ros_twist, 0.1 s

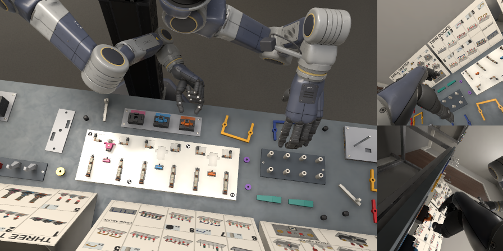R 214 246 59, 98 3 -21, -3 100 2, 18, tips 15 24 124, 15 70 125, 6 43 74, -10 41 66, -21 40 59. L 309 480 281, 0 0 -100, -100 0 0, 96, tips 15 12 123, 21 -106 124, 4 -106 125, -13 -107 122, -28 -104 102. Base. Camera 628 273 1006, -36 -2 -93, -12 99 2

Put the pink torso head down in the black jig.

right_twist: {linear: {x: 0.099, y: 0.085, z: 0.138}, angular: {x: -0.04, y: 0.29, z: -0.04}}
right_gripper: {position: 0.017}
right_thumb: {thumb_x: 0.000, thumb_y: 0.000, thumb_z: 0.000}
right_index: {index_x: 0.000, index_y: 0.000, index_z: 0.000}
right_middle: {middle_x: 0.000, middle_y: 0.000, middle_z: 0.000}
right_ring: {ring_x: 0.000, ring_y: 0.000, ring_z: 0.000}
right_little: {little_x: 0.000, little_y: 0.000, little_z: 0.000}
left_twist: {linear: {x: 0.000, y: 0.000, z: 0.000}, angular: {x: 0.00, y: 0.00, z: 0.00}}
left_gripper: {position: 0.096}
left_thumb: {thumb_x: 0.000, thumb_y: 0.000, thumb_z: 0.000}
left_index: {index_x: 0.000, index_y: 0.000, index_z: 0.000}
left_middle: {middle_x: 0.000, middle_y: 0.000, middle_z: 0.000}
left_ring: {ring_x: 0.000, ring_y: 0.000, ring_z: 0.000}
left_little: {little_x: 0.000, little_y: 0.000, little_z: 0.000}
cmd_vel: {linear: {x: 0.000, y: 0.000}, angular: {z: 0.00}}
